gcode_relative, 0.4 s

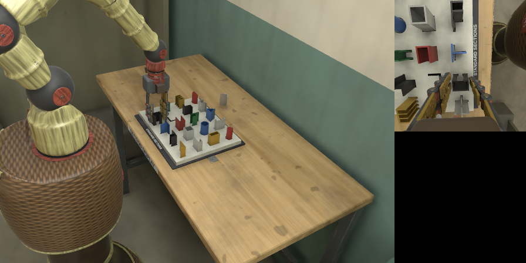R 388 176 61, -1 0 -100, -99 -12 1, 45. Base. Camera 70 -939 876, 32 72 -61, 93 -37 4

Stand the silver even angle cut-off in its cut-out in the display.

G91 G1 X1.7 Y0.4 Z24.9
